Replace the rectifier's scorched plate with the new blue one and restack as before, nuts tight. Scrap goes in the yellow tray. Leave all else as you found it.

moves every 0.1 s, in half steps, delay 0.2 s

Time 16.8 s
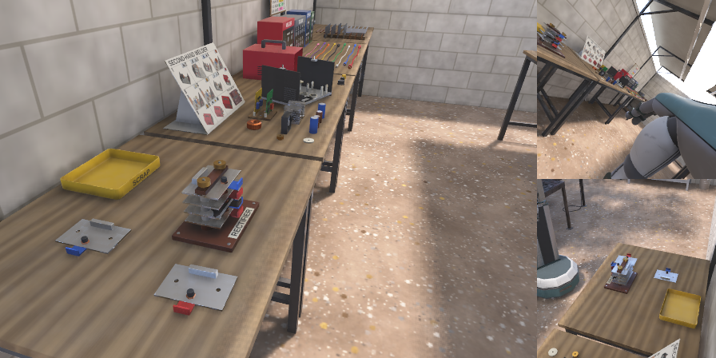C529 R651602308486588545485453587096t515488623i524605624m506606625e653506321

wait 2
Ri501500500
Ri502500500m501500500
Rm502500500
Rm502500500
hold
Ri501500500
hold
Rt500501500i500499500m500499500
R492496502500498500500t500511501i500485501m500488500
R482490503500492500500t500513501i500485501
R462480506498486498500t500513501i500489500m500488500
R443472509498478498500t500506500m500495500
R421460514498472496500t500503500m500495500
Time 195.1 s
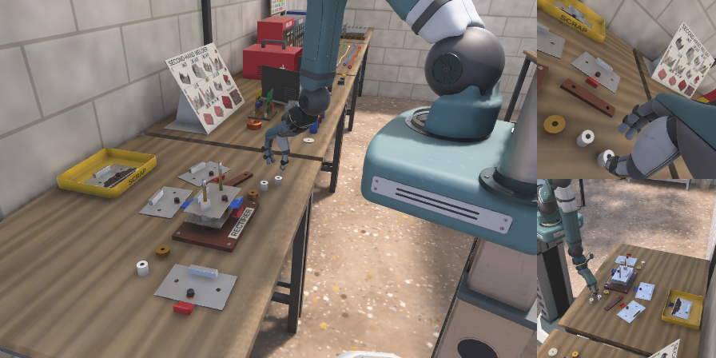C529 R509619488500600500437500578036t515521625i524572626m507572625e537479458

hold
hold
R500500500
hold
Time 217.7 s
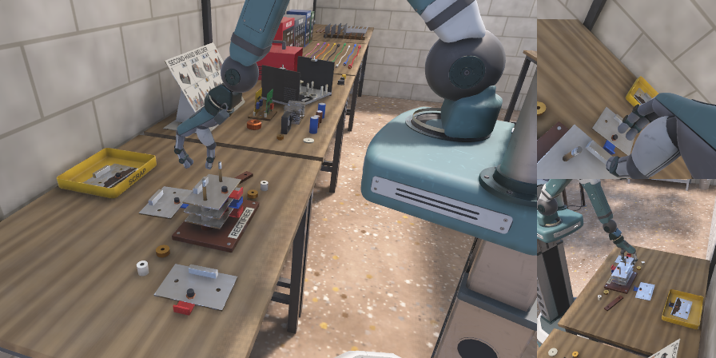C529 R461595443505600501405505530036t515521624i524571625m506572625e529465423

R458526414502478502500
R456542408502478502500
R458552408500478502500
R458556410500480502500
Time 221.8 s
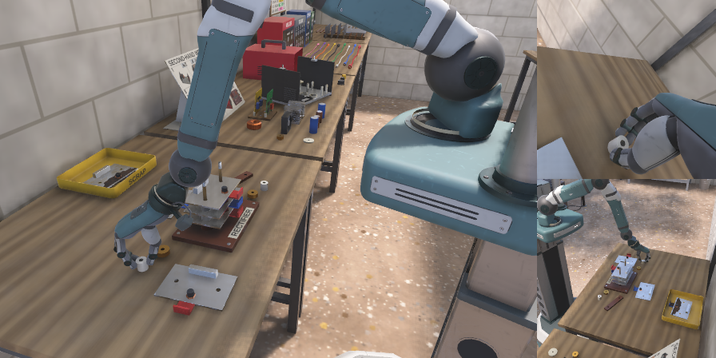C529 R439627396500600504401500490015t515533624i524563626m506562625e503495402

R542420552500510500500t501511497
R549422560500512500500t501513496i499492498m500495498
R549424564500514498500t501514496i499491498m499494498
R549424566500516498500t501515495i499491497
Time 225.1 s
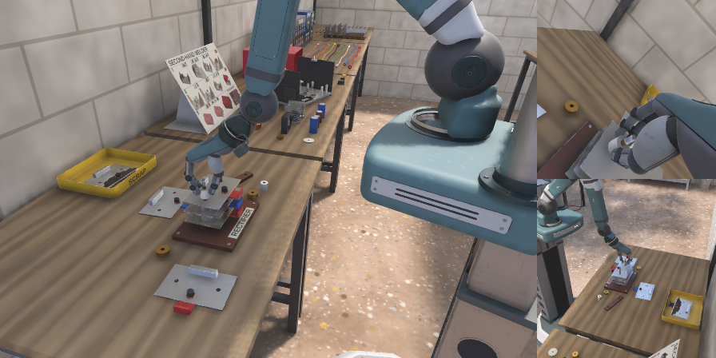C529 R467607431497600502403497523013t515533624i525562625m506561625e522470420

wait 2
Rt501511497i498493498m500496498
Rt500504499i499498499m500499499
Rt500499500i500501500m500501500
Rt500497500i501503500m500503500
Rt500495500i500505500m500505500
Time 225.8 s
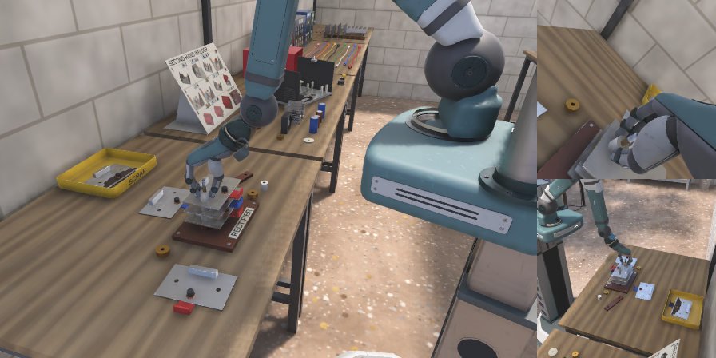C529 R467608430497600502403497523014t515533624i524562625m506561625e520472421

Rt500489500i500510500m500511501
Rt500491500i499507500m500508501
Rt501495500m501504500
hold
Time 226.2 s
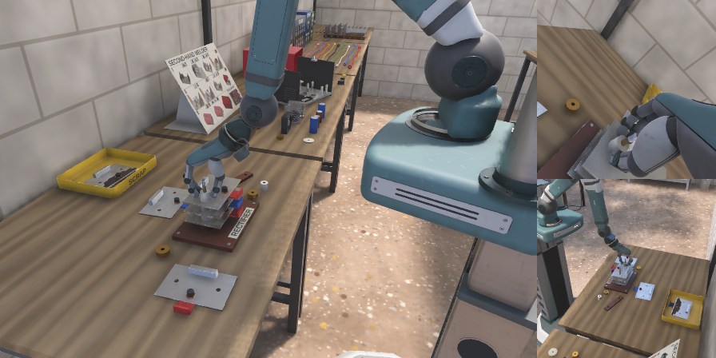C529 R467608430497600502403497523026t515527624i524568626m506567625e520472421

hold
R500496500
R500484500
R500470500
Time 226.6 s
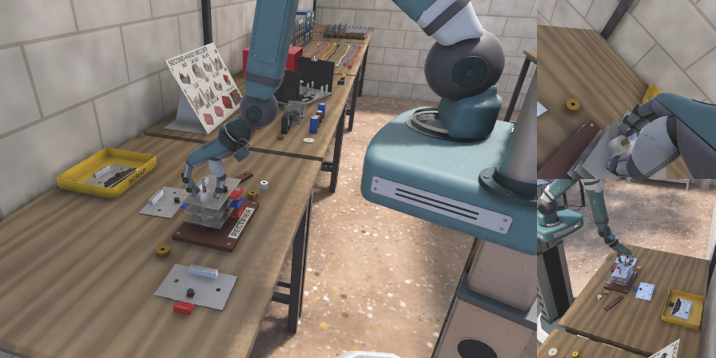C529 R467608430497600502403497523035t515522624i524572626m507571625e520472421

R502448502
R506432508500502500500
R515436525500508500500
R526454543498514500500
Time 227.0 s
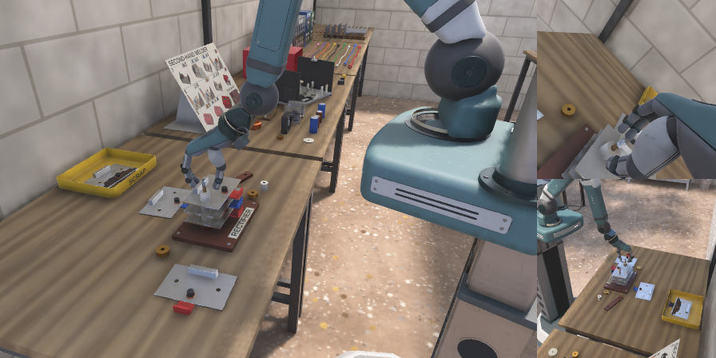C529 R467600431497600502403497523035t515522624i524572626m507571625e525467420

R541478568498520498500
R552498585498524498500
R558514593498528498500
R559524595498528498500
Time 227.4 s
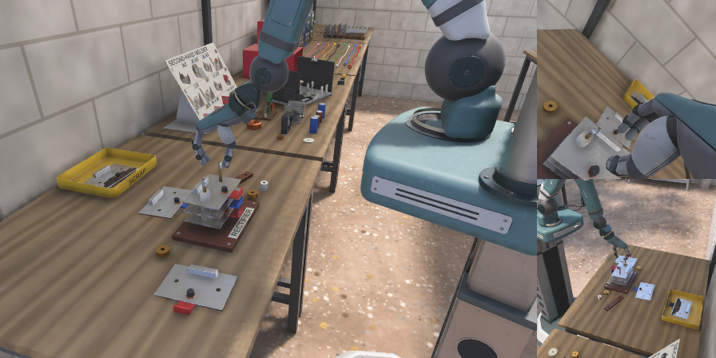C529 R474592441498600501406498534035t515522624i524572626m507571625e535460421

R558536593500528498500
R556548591500526498500
R554558587500526498500
R552562585500526500500
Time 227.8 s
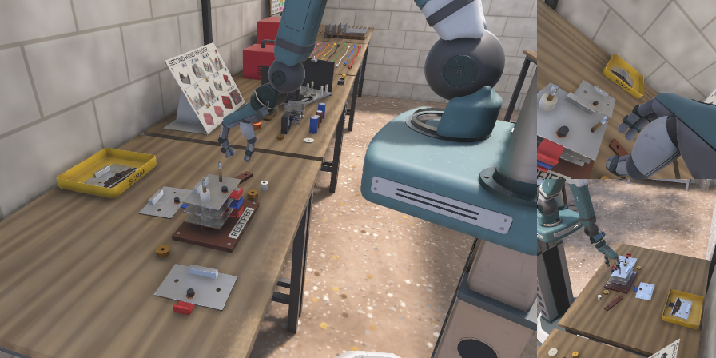C529 R485598459499600500415499552035t515522624i524572626m507571625e537462431

R552564581500524500500
R550566577500522498500
R539568560500516498500
R526568541500512500500
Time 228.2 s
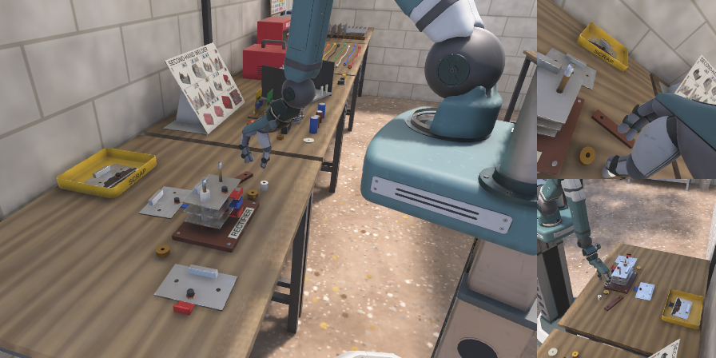C529 R495611475500600500425500566035t515522624i524572626m507571625e534471445

R513556521
R506540508
R504520502
hold
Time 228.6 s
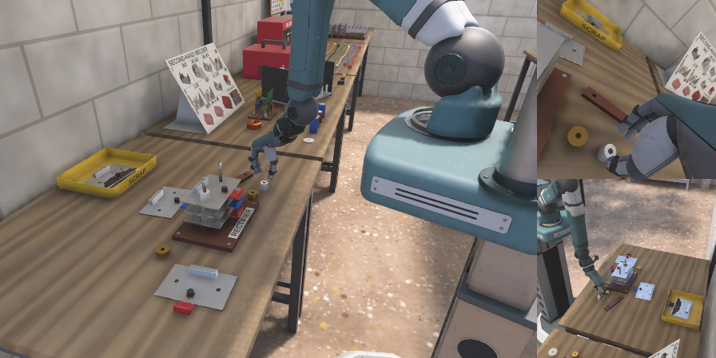C529 R500624482500600499430501572035t515522624i524572626m507571625e531482456

hold
R500500500
R500502500
R500514500
R500524498
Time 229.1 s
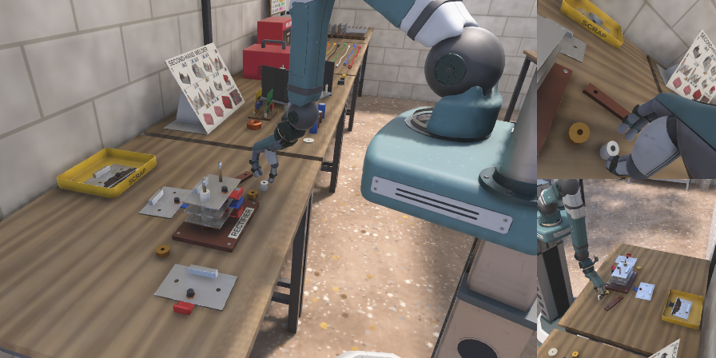C529 R500625482500600500430500572035t515522624i524572626m507571625e530485457

R500528500
R500524500
R500516500
hold
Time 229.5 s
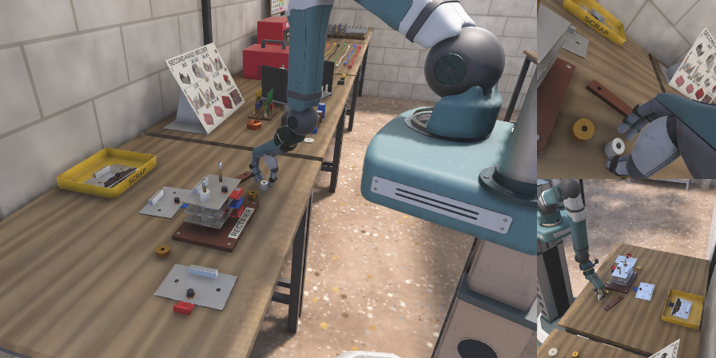C529 R500629482500600500430500572035t515522624i524572626m507571625e528489459

R500500500
hold
Rt500506500i500495500m500496500
hold
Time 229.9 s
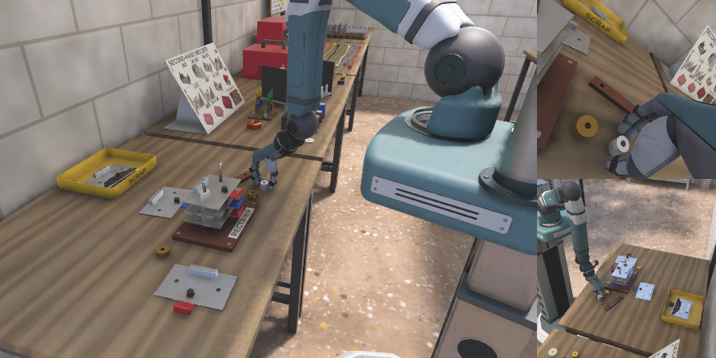C529 R500631482500600500430500571035t515522624i524572626m507571625e527491460

Rt500506500i500495500m500496500
Rt500505500i500494500m500496500
Rt500504500i500495500m500496500
Rt500504500i500494500m500496500
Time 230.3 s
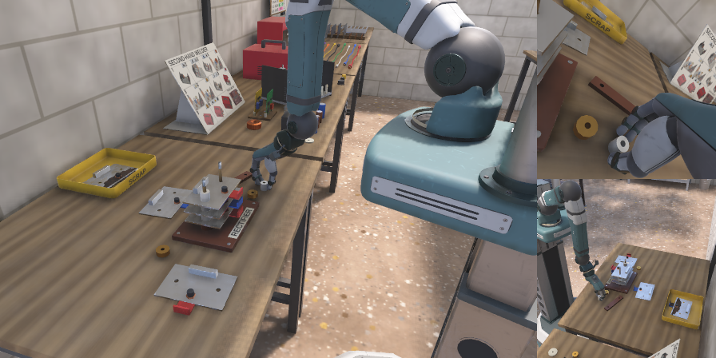C529 R500631482500600500430500571024t516528624i524567626m507567625e527491460

Rt500504500i500494500m500496500
Rt499500500i500496500m500495500
Rt500501499i500498499m499500500
Rt501508498i499496499m500499499
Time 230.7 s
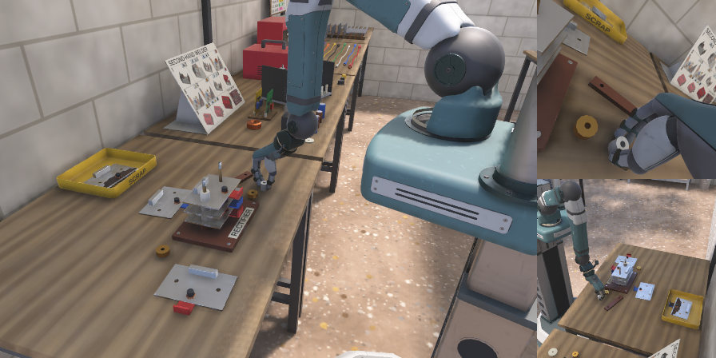C529 R500631482500600500430500572016t515531625i524561626m507563625e527491460

Rt501515496i499494498m500497498
Rt502518494i498492497m500494497
R500498500t502516495m500493497
R500486500i498491497
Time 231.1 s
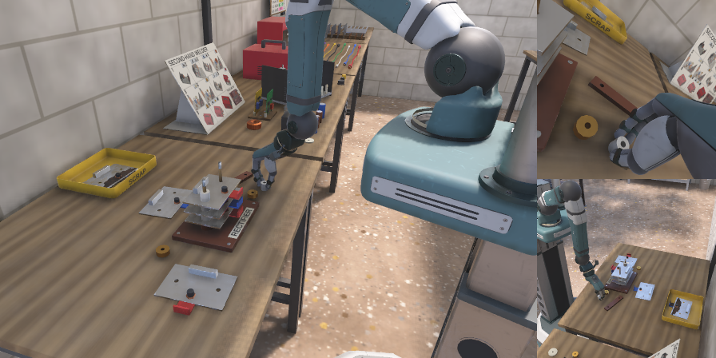C529 R500631482500600500430500571014t515533624i524560626m506562625e527491460

R500470500m499492497
R494450494500498500500
R487432485500494500500
R473422469500488500500t502513496i499492497m500494498
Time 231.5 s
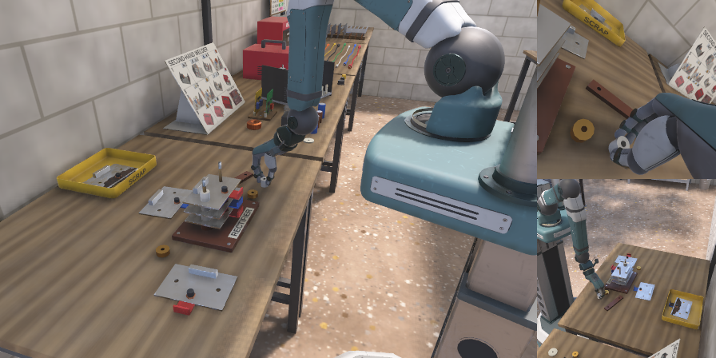C529 R500627482500600500430500571013t515533624i524560626m506562625e528488458

R460420456500484500500t501510497i499493498m500495498
R452422448500482500500
R451422446500482500500t502512497
R451422446498482500500t502514496i498492497m500494498
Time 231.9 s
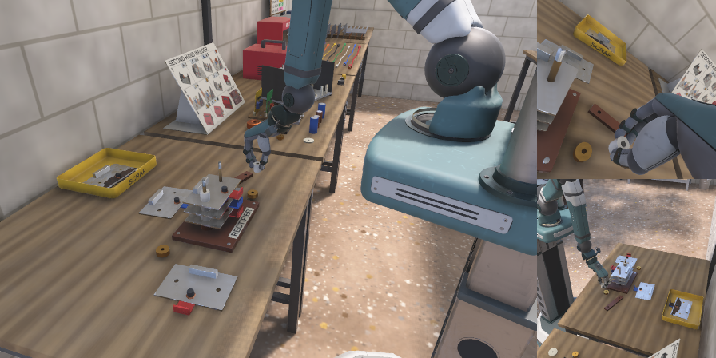C529 R494611475500600500424500565013t515533624i524560626m506562625e532474448

R451424444498482500500t502516495i498491497m500493497
R447432439500482500500
R445444439500480500500
R449466443500482500500
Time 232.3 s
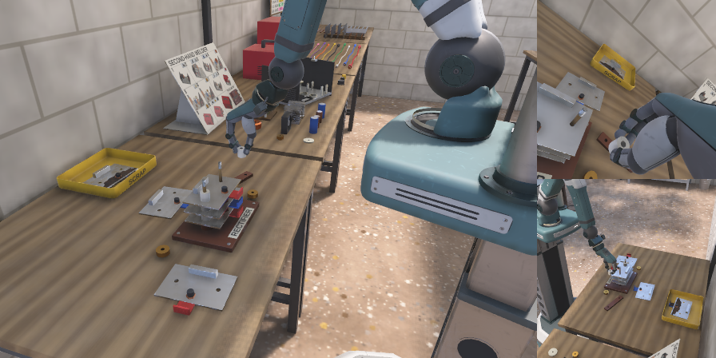C529 R484596464500600500416500555013t515533624i524559626m506562625e537463435

R456490450498486500500
R470510464498490500500t501511497i499494498m500496499
R483520481
R494516492
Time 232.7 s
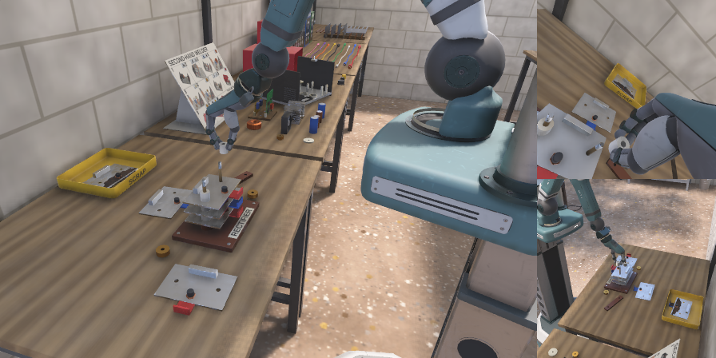C529 R474590454500600500410501544013t515533624i524560626m506562625e539459427

Rm500495498
hold
hold
R498504500502500504500
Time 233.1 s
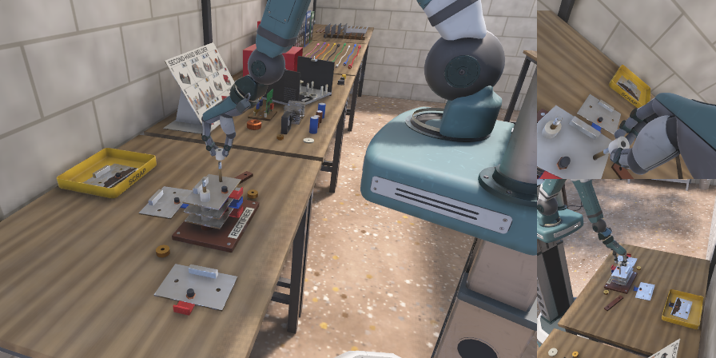C529 R473593452500600500410501543014t515533624i524560626m506562625e536461427

R498510500502500506500
R500514500502500504500
R500514500
R500512500
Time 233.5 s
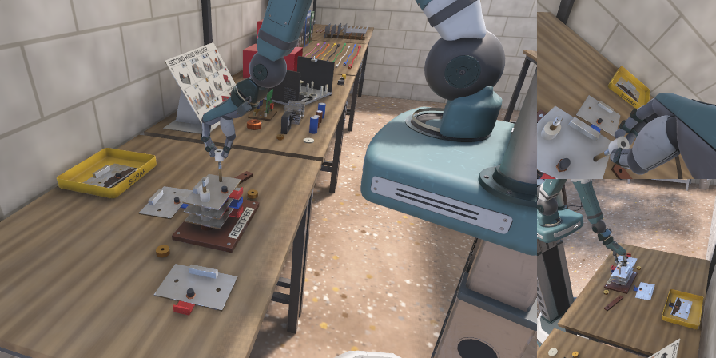C529 R473594452498600500410498543014t515533624i524560626m506562625e535461427

R500510500
hold
hold
hold
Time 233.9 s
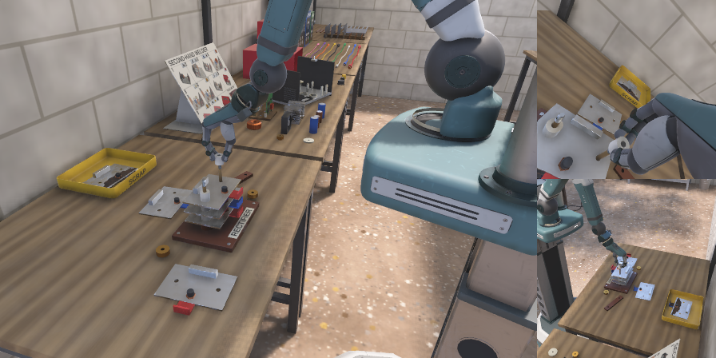C529 R473596452498600501410498543014t515533624i524560626m506562625e533463428

R500514500
R500532500
R500546500
R500550500
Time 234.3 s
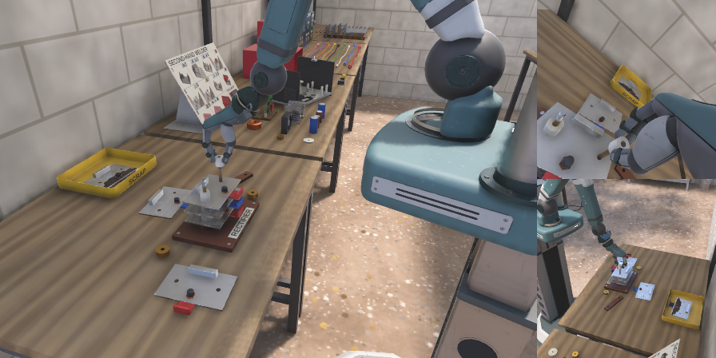C529 R473598452498600501410498543014t515533624i524560626m506562625e532464428

R500542500
R500530500
R502514500
hold
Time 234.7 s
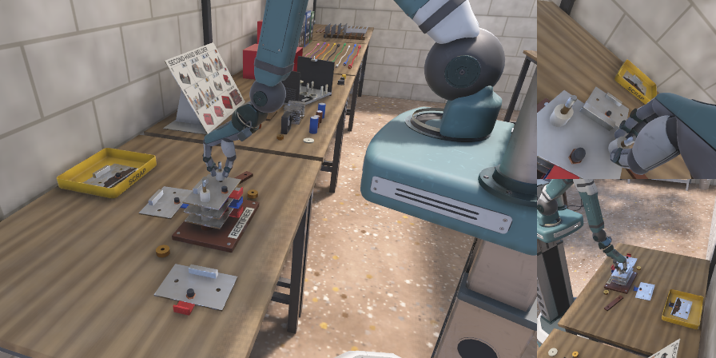C529 R473607452498600501410498543014t515532624i524560626m506562625e525470432

R500500500t503511497i499493498
hold
Rt502508498i499495499m500496499
Rt500503499i499498499m500499499
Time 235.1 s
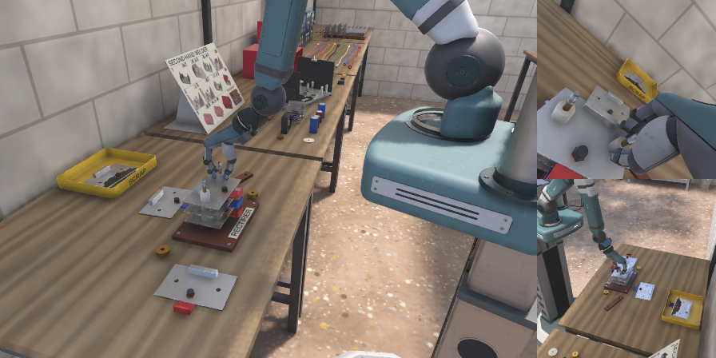C529 R473608452498600501410498543014t515532624i524560626m506562625e524472432

Rt499499500i500501500m500501500
Rt499497500i500503500m500504500
Rt499495500i500505500m500505500
Rt500491500i500511499m500509500
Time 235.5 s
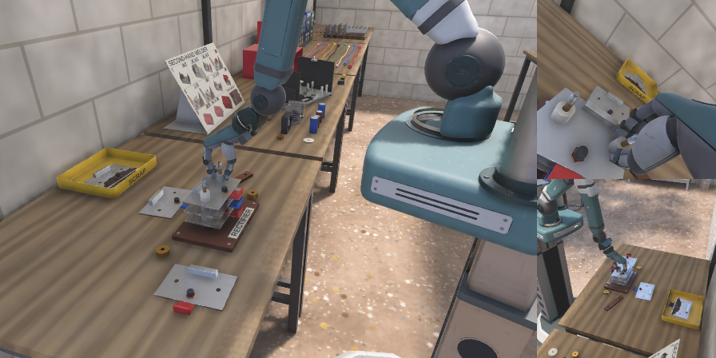C529 R473608452498600501410498543016t515531624i524561626m506563625e524472432

Rt500494500i500508499m500505500
hold
R500498500i500501500
R500484500
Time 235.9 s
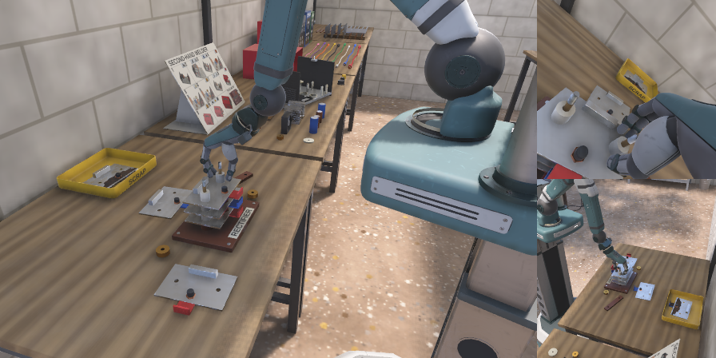C529 R473608452498600501410498543032t515523624i524570625m506571625e524472432

R500466500
R502442500
R500430500
R486438503502496498500
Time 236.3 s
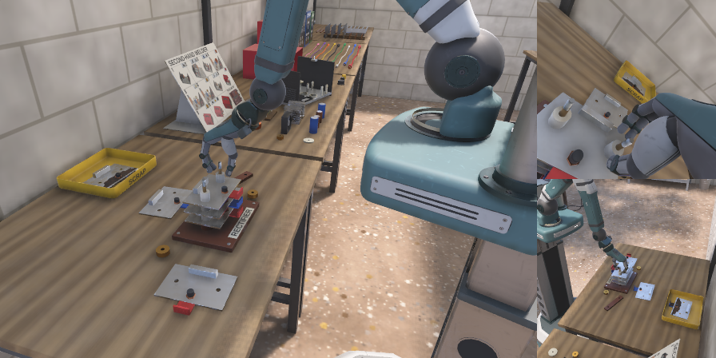C529 R473604452498600501410498543033t515523624i524571625m506571625e526469431

R466458508504490494500
R439486515506484490500
R419510518508480490500
R407536522508480490500
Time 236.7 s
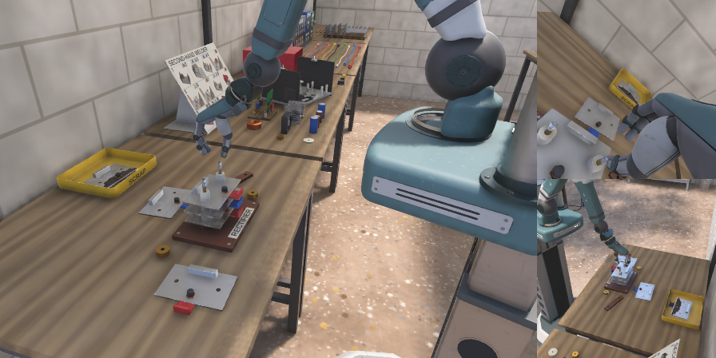C529 R468593453500600503408499539033t515523624i524571625m506571625e534462427

R405552523506484492500
R405562523504488494500
R407566522504488496500
R407568522504488496500
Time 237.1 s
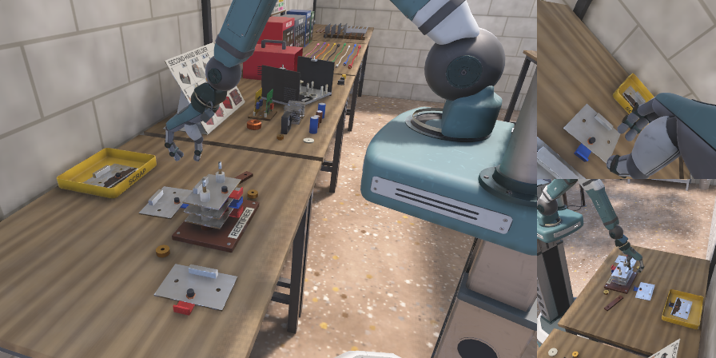C529 R450600458506599508404504527033t515523624i524571625m506571625e523472430

R411568522504490496500
R429572517504492498500
R451572512504494500500
R476560505
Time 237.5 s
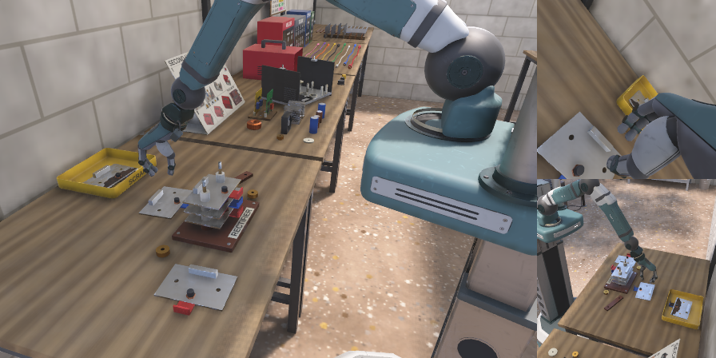C529 R431614463510599511402508519033t515523624i524571625m506571625e510491434

R492544502
R500524500
hold
hold
